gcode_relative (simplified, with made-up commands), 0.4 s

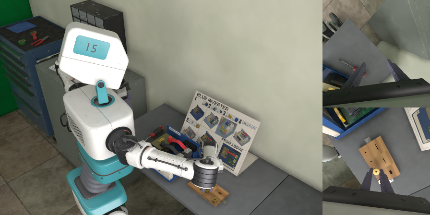R 392 -318 50, 0 0 -100, 88 -48 0, 25. L 358 354 178, 32 12 -94, 39 89 24, 80. Base. Camera -339 -1123 1285, 43 69 -58, 84 -55 -4

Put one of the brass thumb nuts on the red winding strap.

T1 G91 G1 X14.4 Y57.4 Z27.4 A0.0 B0.1 C28.6 S0.2
